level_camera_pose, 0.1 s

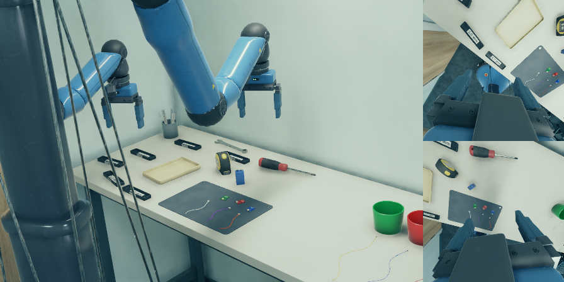R 87 593 1671, 0 100 0, 96 0 -28, 94. L -324 625 1771, 0 100 0, 96 0 -28, 94. Base. Camera 1654, -3 37 93, 100 9 0
R522648668500600500596500472094 L419656693500600500596500472094 B500500500

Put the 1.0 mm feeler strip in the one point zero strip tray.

B532522434
